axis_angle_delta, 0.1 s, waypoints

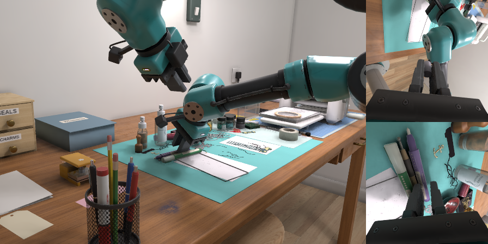R 957 -185 30, 49 -10 -87, 85 -16 50, 16. L 826 0 239, -3 -70 -72, 5 -72 69, 14. Camera 413 523 322, 59 -77 -24, -79 -61 3

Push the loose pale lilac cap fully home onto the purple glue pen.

right position: -0.1 0.1 -1.2; rotation: 0.78 -0.63 0.06 0.6; gripper: 1.8
left position: 0.0 0.0 0.0; rotation: 0.97 0.25 -0.03 0.4; gripper: 0.9
